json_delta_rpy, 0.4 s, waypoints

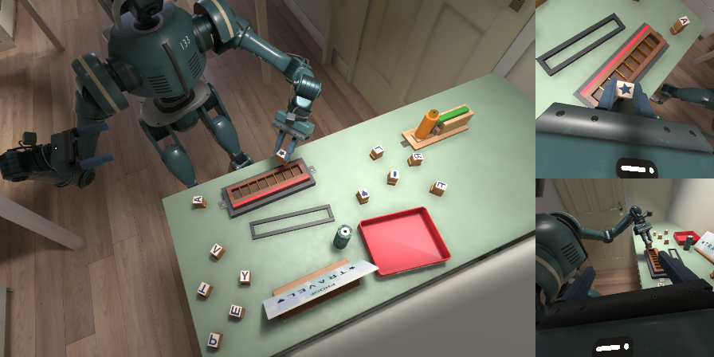R 282 -284 280, 24 96 -12, 97 -23 10, 110. L 524 107 119, 17 -60 -78, -97 -26 -1, 29. Base. Camera 938 -208 884, -42 26 -87, 61 79 -7

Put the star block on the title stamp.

{"right": {"position": {"x": 0.0, "y": -0.3, "z": -0.2}}, "left": {"position": {"x": -5.0, "y": -117.9, "z": -0.6}, "rotation": {"roll": -0.2, "pitch": 0.1, "yaw": -29.5}, "grip": 0.21}}
